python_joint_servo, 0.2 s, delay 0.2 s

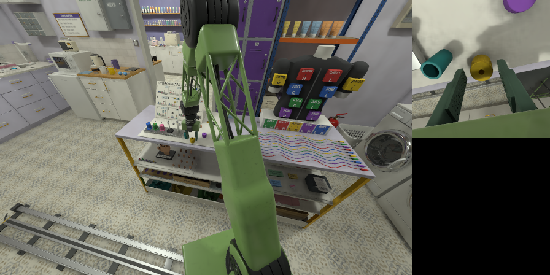R joints -6 32 118 0 30 34, 736 71 885, 1 0 -100, -47 -88 0, 50. Torso joints 564. Base. Head -16 40. Camera 22 172 1495, 74 -21 -64, -27 -96 0
arm.servo_j([-0.105, 0.564, 2.055, -0.007, 0.516, 0.600])
arm.gripper.move(0.050)
torso.move(0.564)
base.move(0.000, 0.000, 0.000)
head.move(-0.273, 0.697)

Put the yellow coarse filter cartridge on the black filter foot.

arm.servo_j([-0.105, 0.580, 2.062, -0.007, 0.492, 0.600])
arm.gripper.move(0.029)
head.move(-0.274, 0.697)
